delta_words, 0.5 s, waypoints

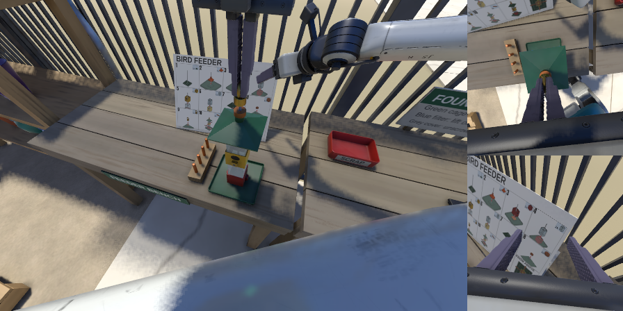R 132 279 534, -28 62 74, 94 0 35, 88. L 13 175 290, 0 100 1, 95 0 -30, 6. Base. Head -12 54. Camera 541, 0 81 59, 100 0 0

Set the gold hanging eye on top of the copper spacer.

R right 0 L right 1 down 6 close 6 B500500500
